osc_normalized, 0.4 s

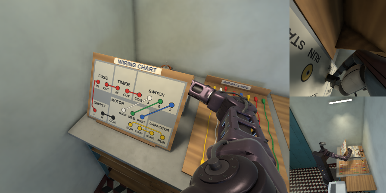R 566 -340 56, 81 -2 -59, 3 100 1, 0, tips 11 31 103, 13 49 105, 6 38 53, -9 36 47, -19 35 43. Base. Head -36 44. Camera 114 -49 517, 59 -42 -69, -58 -81 0

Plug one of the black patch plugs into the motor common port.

[-0.015, 0.007, 0.058, 0.011, -0.019, -0.002, 0.92, -0.042, -0.180, 0.078, -0.040, 0.198, 0.095, 0.000, 0.000, 0.000, 0.000, 0.000, 0.000, 0.000, 0.000, 0.000, 0.000, 0.000, 0.000, 0.000, 0.000]
